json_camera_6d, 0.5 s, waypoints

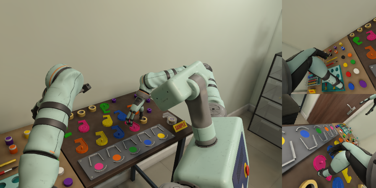R -26 130 1081, -6 87 49, -66 33 -68, 59, tips 13 4 105, 18 75 106, 3 76 105. L -280 90 694, -6 87 49, 88 27 -38, 81, tips 13 10 103, 18 -89 104, 3 -90 105. Base. Camera 689, 6 -87 -49
{"right": {"position": [-0.026, 0.130, 1.081], "rotation": [0.751, 0.362, -0.552, -0.657, 0.332, -0.677], "gripper": 0.059, "thumb": [0.013, 0.004, 0.105], "index": [0.018, 0.075, 0.106], "middle": [0.003, 0.076, 0.105]}, "left": {"position": [-0.280, 0.090, 0.694], "rotation": [0.466, -0.408, 0.785, 0.883, 0.273, -0.382], "gripper": 0.081, "thumb": [0.013, 0.010, 0.103], "index": [0.018, -0.089, 0.104], "middle": [0.003, -0.090, 0.105]}, "base": [0.000, 0.000, 0.000]}

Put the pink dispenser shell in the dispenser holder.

{"right": {"position": [-0.031, 0.158, 1.096], "rotation": [0.746, 0.363, -0.558, -0.663, 0.330, -0.672], "gripper": 0.054, "thumb": [0.013, 0.008, 0.105], "index": [0.018, 0.071, 0.106], "middle": [0.003, 0.070, 0.105]}, "left": {"position": [-0.281, 0.090, 0.694], "rotation": [0.466, -0.408, 0.785, 0.883, 0.273, -0.382], "gripper": 0.081, "thumb": [0.013, 0.010, 0.103], "index": [0.018, -0.089, 0.104], "middle": [0.003, -0.090, 0.105]}, "base": [0.000, 0.000, 0.000]}
